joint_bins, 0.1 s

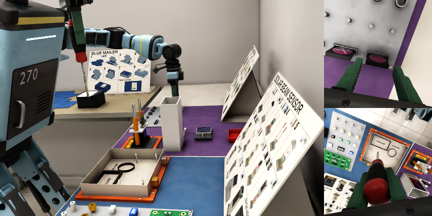R joints 133 50 -78 115 -64 108 -145, 384 -228 401, 2 1 -100, -57 82 0, 29. L joints 95 68 -90 86 85 -76 19, 485 486 72, 0 1 -100, -1 100 1, 54. Torso joints 460. Base. Camera 723 -927 428, -21 94 -28, 98 19 -9

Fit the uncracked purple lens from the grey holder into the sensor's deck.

128 128 128 128 128 128 128 1 126 127 128 127 127 130 128 125 128 128 128 128
